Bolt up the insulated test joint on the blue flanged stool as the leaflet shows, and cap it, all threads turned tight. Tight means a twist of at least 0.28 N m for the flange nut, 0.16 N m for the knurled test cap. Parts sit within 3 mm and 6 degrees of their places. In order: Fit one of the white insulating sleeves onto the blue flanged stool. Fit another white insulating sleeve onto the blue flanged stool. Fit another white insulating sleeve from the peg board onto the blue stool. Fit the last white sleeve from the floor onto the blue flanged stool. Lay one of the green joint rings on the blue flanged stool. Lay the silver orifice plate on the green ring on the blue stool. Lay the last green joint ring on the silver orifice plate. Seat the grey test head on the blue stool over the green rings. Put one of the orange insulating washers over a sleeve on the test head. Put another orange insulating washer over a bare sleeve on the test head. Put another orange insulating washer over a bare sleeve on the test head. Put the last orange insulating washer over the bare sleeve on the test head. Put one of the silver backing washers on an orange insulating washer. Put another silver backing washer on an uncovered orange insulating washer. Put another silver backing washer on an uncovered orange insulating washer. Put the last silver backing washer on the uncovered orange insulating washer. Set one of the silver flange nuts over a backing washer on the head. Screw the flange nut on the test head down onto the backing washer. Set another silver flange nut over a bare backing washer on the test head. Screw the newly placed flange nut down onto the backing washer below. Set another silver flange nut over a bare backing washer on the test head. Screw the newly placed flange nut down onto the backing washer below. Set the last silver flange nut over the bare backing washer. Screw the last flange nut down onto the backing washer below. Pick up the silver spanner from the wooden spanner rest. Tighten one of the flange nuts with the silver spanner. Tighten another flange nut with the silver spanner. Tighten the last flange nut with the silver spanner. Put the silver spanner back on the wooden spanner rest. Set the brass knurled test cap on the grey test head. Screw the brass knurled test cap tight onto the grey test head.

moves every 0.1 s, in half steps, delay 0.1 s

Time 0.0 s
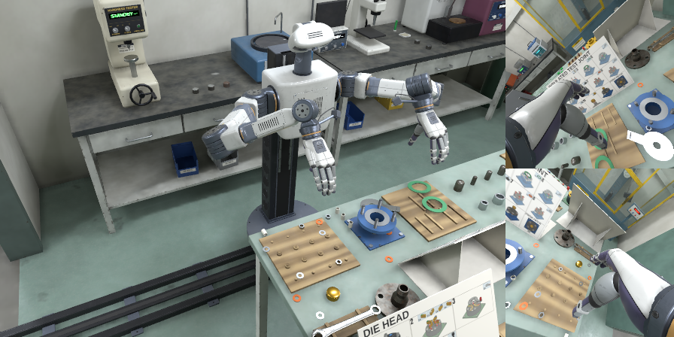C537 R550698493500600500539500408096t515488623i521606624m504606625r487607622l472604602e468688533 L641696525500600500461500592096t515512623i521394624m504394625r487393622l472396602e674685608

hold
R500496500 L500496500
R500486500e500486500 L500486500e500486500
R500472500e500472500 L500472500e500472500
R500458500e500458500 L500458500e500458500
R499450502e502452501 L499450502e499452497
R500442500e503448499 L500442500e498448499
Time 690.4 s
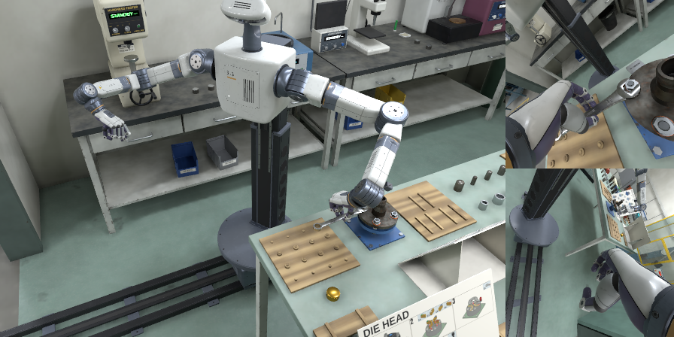C537 R357728595495597475598500481022t516521607i517572608m507544574r490540566l478539560e374697675 L576750505500600500543500410014t515468624i524438625m506438625r490457556l478458551e617678549

hold
hold
hold
L495498511500512500500
L491498518498522499500
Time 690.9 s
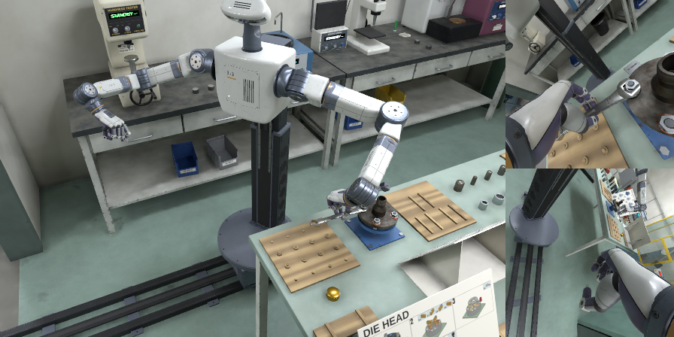C537 R357728595495597475598500481022t516521607i517572608m507544574r490540566l478539560e374697675 L575750507500600500535500406014t515468624i524438625m506438625r490457556l478458551e617677548

L492498516500520500500
L496498509500508500500
hold
hold
hold
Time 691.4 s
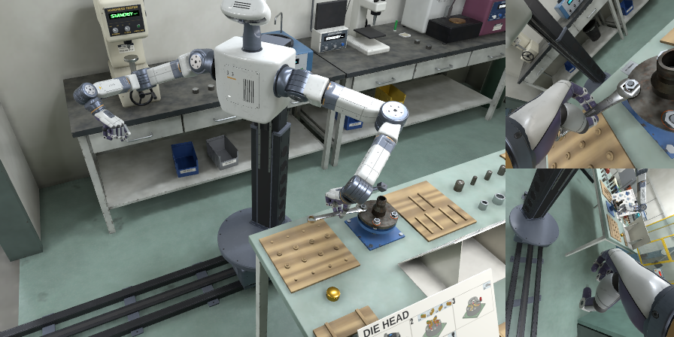C537 R357728595495597475598500481022t516521607i517572608m507544574r490540566l478539560e374697675 L574750509500600500525500403014t516468624i524438625m506439625r490457556l478458551e617677548

L497498512500512500500e501490498
L493498519500522500500e501490498
L494500517500518500500
L496500509500508500500
hold
hold
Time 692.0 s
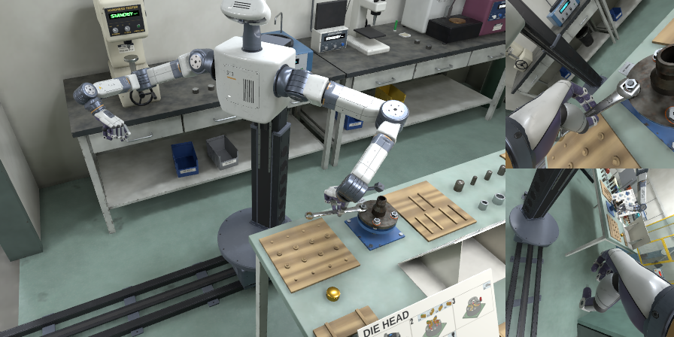C537 R357728595495597475598500481022t516521607i517572608m507544574r490540566l478539560e374697675 L573750511500600500515500401014t516468624i524438625m506439625r490457556l478458551e617676548

hold
L497498512500512500500t501477492i498510497m500509496
L497498521500520500500
L495498520500518500500
hold
hold
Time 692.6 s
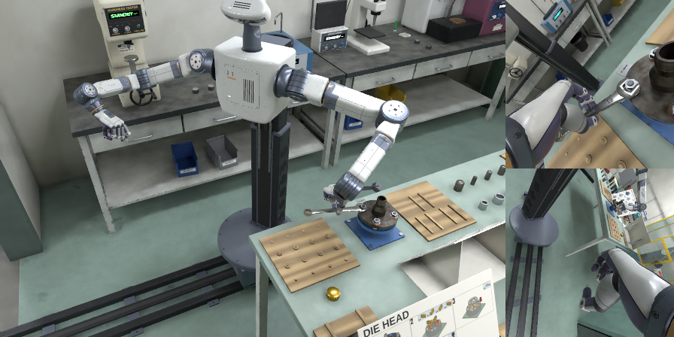C537 R357728595495597475598500480022t516521607i517572608m507544574r490540566l478539560e374697675 L573750514500600499505499400014t516468625i524439625m507439625r490457556l478458551e617676548

hold
L498498513500512500500
L497498521500520500500
L498498519500518500500
hold
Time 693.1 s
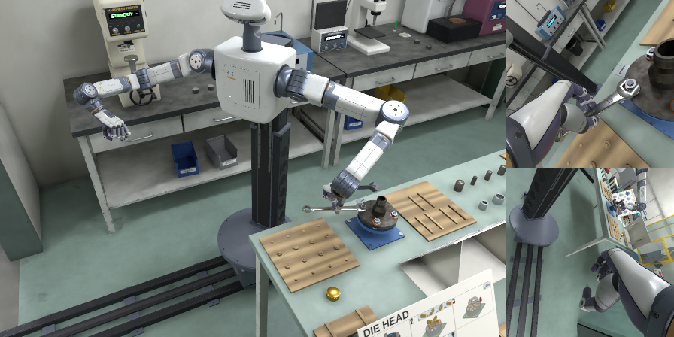C537 R357728595495597475598500481022t516521607i517572608m507544574r490540566l478539560e374697675 L572750516500600499495499400014t516468625i524439625m507439625r490457556l478458551e617677549

hold
hold
L498500513501510498500
L499498520501520498500
L499498520
L499498511502508501500
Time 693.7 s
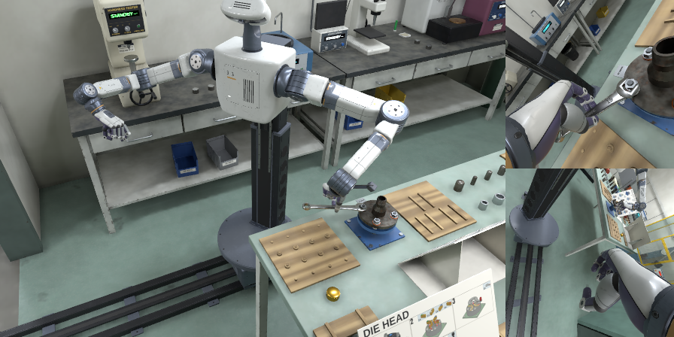C537 R357728595495597476598500480022t516521607i517572608m507544574r490540566l478539560e374697675 L573750518500600499488499401014t516469625i524439625m507439624r490457556l478458551e617677549

hold
hold
L500498513500510500500
L501498521500518500500
L501500521500516500500
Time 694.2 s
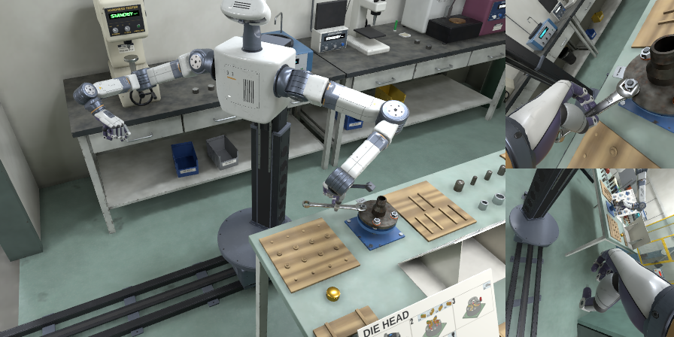C537 R357728595495597476598500481022t516521607i517572608m507544574r490540566l478539560e374697675 L573750520500600500481500402014t516469625i524439625m507439624r490457556l478458551e618677550

hold
Lt500476491i498508497m499507496
L500498504
hold
L500498509500506500500
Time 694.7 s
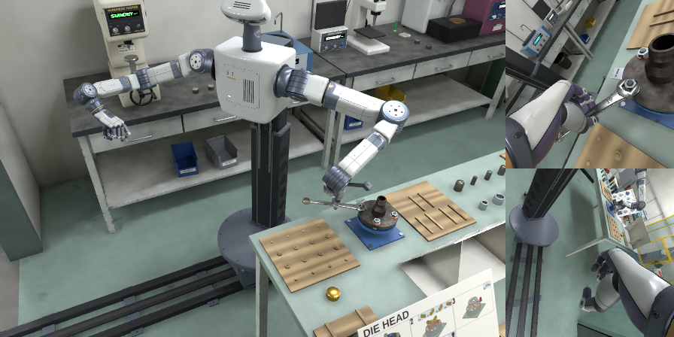C537 R357728595495597476598500481022t516521607i517572608m507544574r490540566l478539560e374697675 L573750521500600500476499403014t515469625i523439625m506439624r490457556l478458551e618678550

L503500517500516500500
L501500521500518500500
L501498516
hold
hold
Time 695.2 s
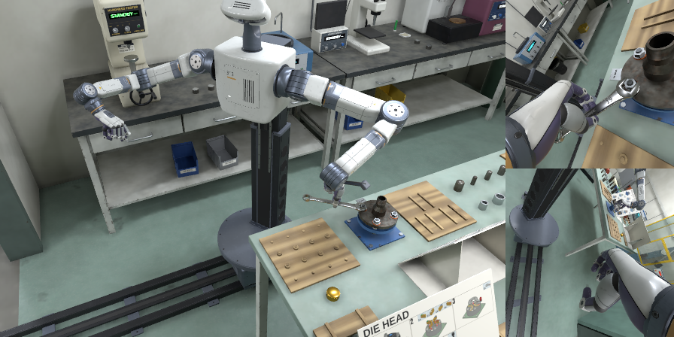C537 R357728595495597476598500480022t516521607i517572608m507544574r490540566l478539560e374697675 L573750523500600499467499405014t515469625i523439625m506439624r490457556l478458551e618678552

hold
L501498512503506499500
L503498517503512499500
L502500514502512501500
L500500509500506500500
hold
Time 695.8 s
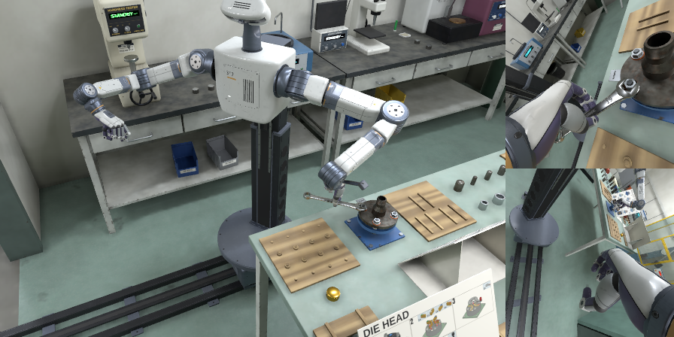C537 R357728595495597476598500481022t516521607i517572608m507544574r490540566l478539560e374697675 L574750524500600500461499408014t515469625i523439625m506439624r490457556l478458551e619679552

hold
L497498501502492501500t500476491i500508498m500507498
L495498496502486501500
L494498495500486500500
L491498496
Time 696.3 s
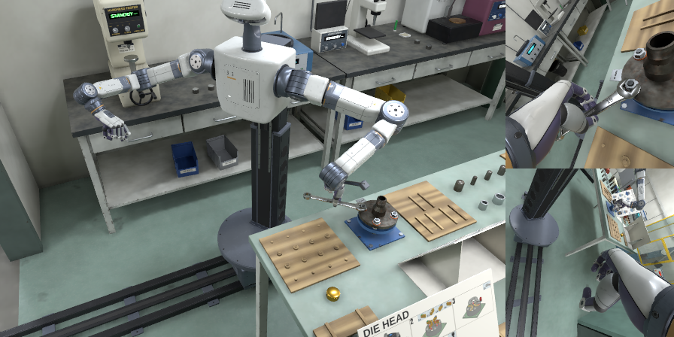C537 R357728595495597475598500481022t516521607i517572608m507544574r490540566l478539560e374697675 L573750524500600500467500406014t515467624i524438625m507438625r490457556l478458551e618678552

L488498497500496500500
L488498497500496500500
L492500498i498510497m499509496
hold
hold
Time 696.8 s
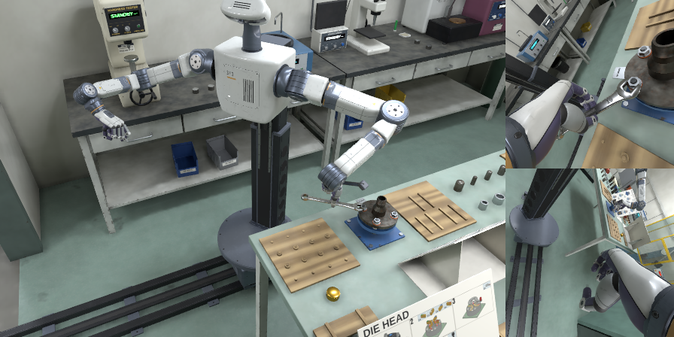C537 R357728595495597475598500481022t516521607i517572608m507544574r490540566l478539560e374697675 L571750523500600500470500405014t514467624i524437625m507437625r490457556l478458551e617677549

hold
L488498497500496500500
L480498490500492500500
L482498478500480500500
L490498466500468500500
L498498459499462502500t504478492m499511495
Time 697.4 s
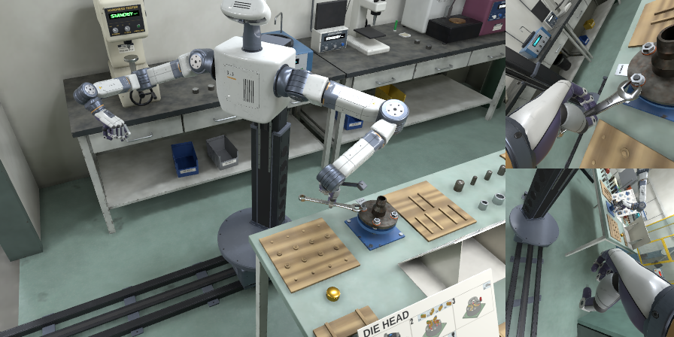C537 R356728595495597475598500480022t516521607i517572608m507544574r490540566l478539560e374697675 L568750520500600500479500402014t513467624i524438625m507437625r490457556l478458551e616674545

L500498458499462502500
L502500459500460500500e494484486
L504500460500460500500e494484486
L507500461500460500500e498490495
L511498463500462500500
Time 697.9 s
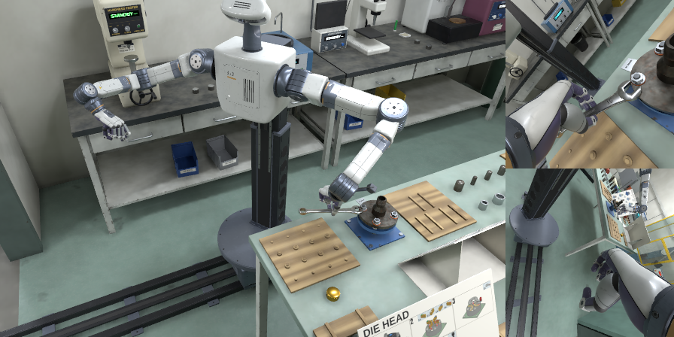C537 R356728595495597475598500480022t516521607i517572608m507544574r490540566l478539560e374697675 L569750510500600500512500401014t514467624i524438625m506437625r490457556l478458551e614670542

L515498460500460500500
L516500461500460500500
L518500462499460502500
L521498466498462499500
L523498467498460499500
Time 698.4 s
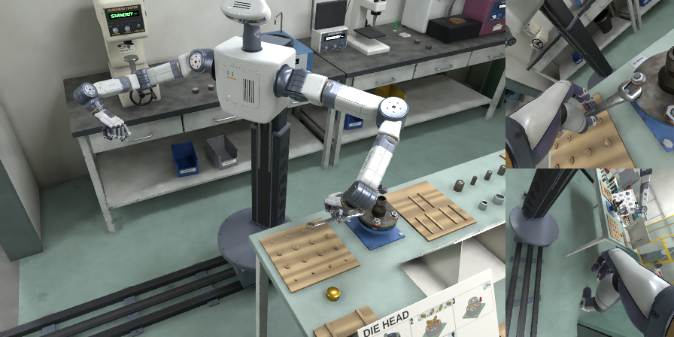C537 R356728595495597475598500481022t516521607i517572608m507544574r490540566l478539560e374697675 L573750501500600500544500410014t514467624i524438625m506437625r490457556l478458551e614671542

L524498469500462500500
L519500474500468500500t505478492i498510496
L514500480500478500500
hold
hold
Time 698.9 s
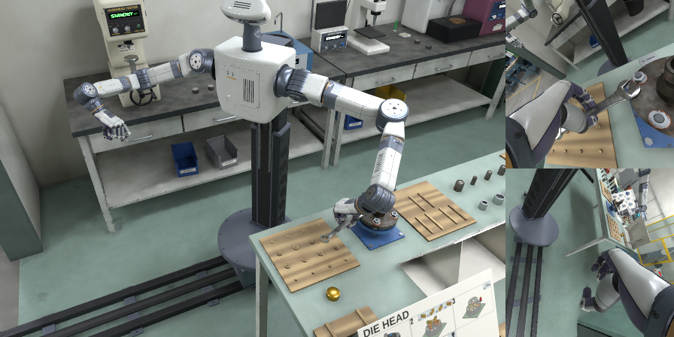C537 R357728595495597475598500480022t516521607i517572608m507544574r490540566l478539560e374697675 L577750494500600500566500425014t516467624i523437625m506438625r490457556l478458551e615673544

L500498500
hold
Lt501478492
hold
hold
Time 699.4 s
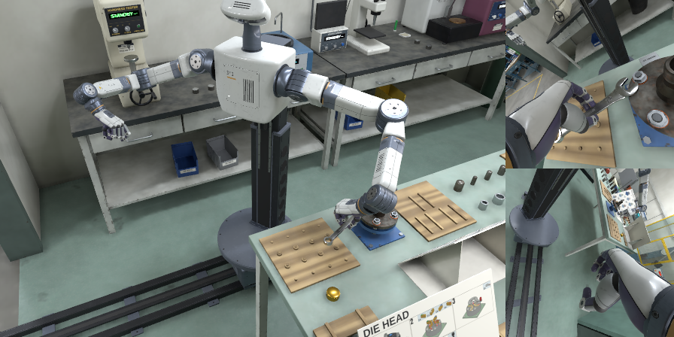C537 R357728595495597475598500481022t516521607i517572608m507544574r490540566l478539560e374697675 L577750494500600500566500425014t516467624i523437625m506438625r490457556l478458551e615673544

L504498506
L507498512500504500500
L510498516
L509498513
hold
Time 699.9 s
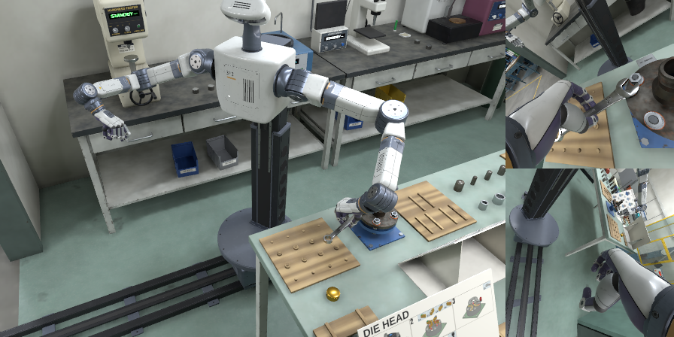C537 R357728595495597475598500481022t516521607i517572608m507544574r490540566l478539560e374697675 L578750496500600500565500424014t515467624i523437625m506438625r490457556l478458551e616675546

L504500506501500498500
hold
hold
hold
L499500493
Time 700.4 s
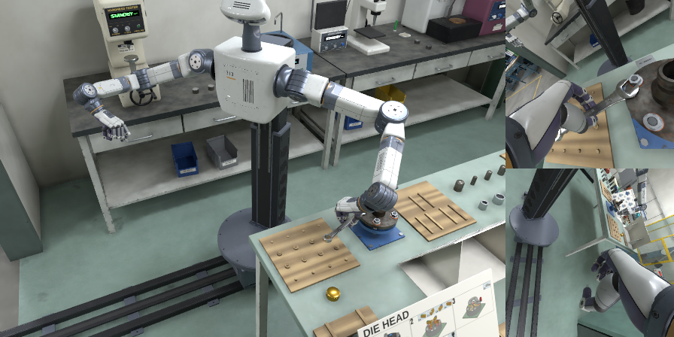C537 R356728595495597476598500480022t516521607i517572608m507544574r490540566l478539560e374697675 L579750496500600499565500424014t514467624i522437625m506438625r490457556l478458551e616677547

L495500482
L495498482
hold
hold
hold
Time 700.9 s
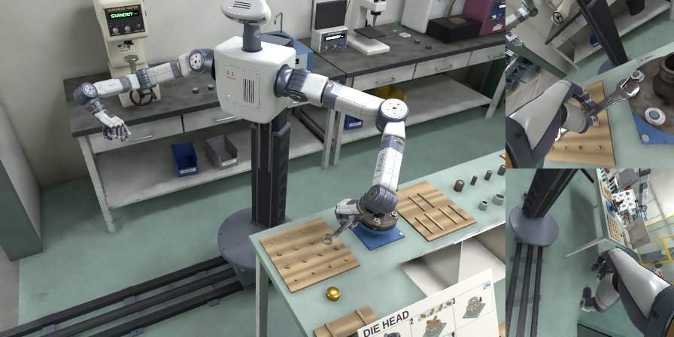C537 R356728595495597475598500481022t516521607i517572608m507544574r490540566l478539560e374697675 L578750494500600500565500424014t515467624i523437625m506438625r490457556l478458551e615672543

hold
hold
hold
L498500508500496500500
L501500516500494500500
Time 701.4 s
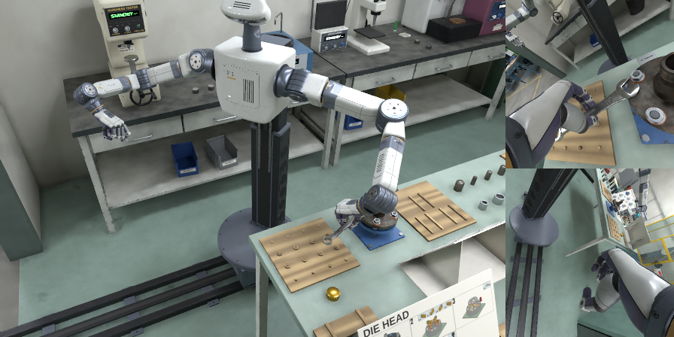C537 R356728595495597475598500480022t516521607i517572608m507544574r490540566l478539560e374697675 L578750494500600500566500425014t515467624i523437625m506438625r490457556l478458551e615673544

L507500519
L508498515500498500500
hold
hold
hold
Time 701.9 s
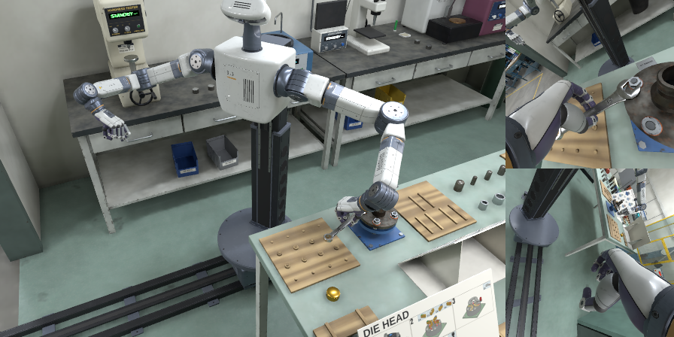C537 R357728595495597475598500480022t516521607i517572608m507544574r490540566l478539560e374697675 L579750497500600500567500426014t514467624i523437625m506438625r490457556l478458551e617678549

hold
L503500504
L505500509
L506500512
L506498512
hold
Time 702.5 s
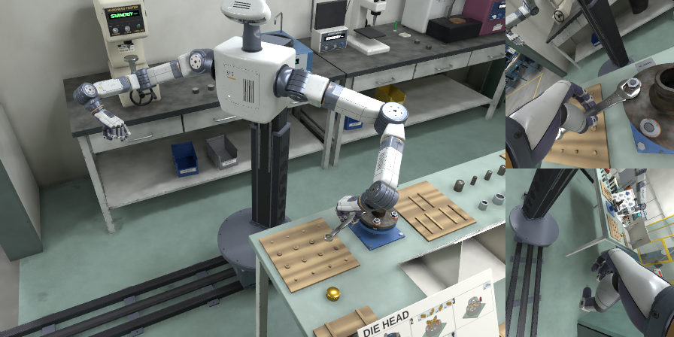C537 R357728595495597475598500481022t516521607i517572608m507544574r490540566l478539560e374697675 L580750498500600500567500426014t514467624i523437625m506438625r490457556l478458551e617679550

hold
hold
L493500510500514500500e499488493
L485500517500526500500
L485498517500524500500
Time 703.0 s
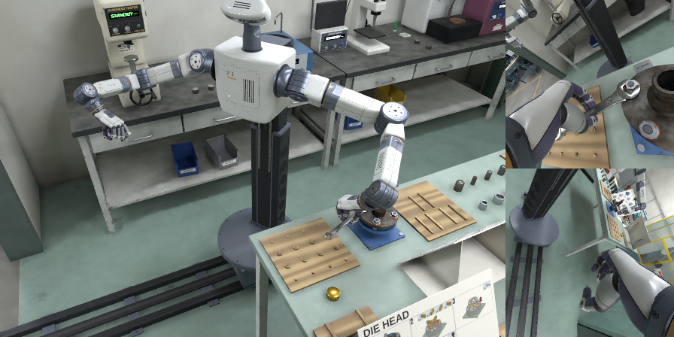C537 R357728595495597475598500481022t516521607i517572608m507544574r490540566l478539560e374697675 L579750500500600500561500421014t514468625i523438625m506439624r490457556l478458551e617678550

L490498511
Lt503476491i500508498m500507497
hold
hold
L493498510502508501500
L490498515502514501500
